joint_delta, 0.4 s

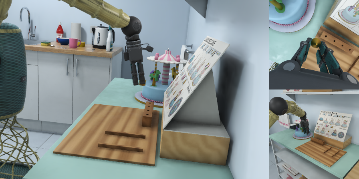R joints 144 27 30 94 -47 -57 26, 821 -222 981, 21 2 -98, 14 -99 0, 27. Torso joints 450. Base. Camera 852 -1409 1244, -4 97 -25, 100 6 8

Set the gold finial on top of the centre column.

R506440541433546444529473 B500500500
